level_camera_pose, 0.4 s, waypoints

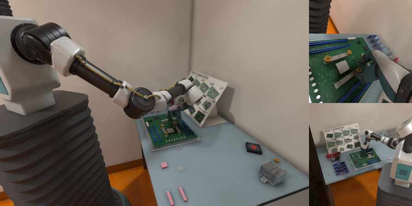R 92 453 724, -2 100 2, -74 -3 67, 17, tips 15 31 125, 24 63 126, 7 62 126, -10 40 66, -22 39 59. Base. Camera 510, -2 41 91, 100 6 0
R523613431498600502426497567017t500500500i500500500m500500500r500500500l500500500 B500500500

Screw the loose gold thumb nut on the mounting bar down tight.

R523613431499600503449497586000t500504500i500494500m500496500
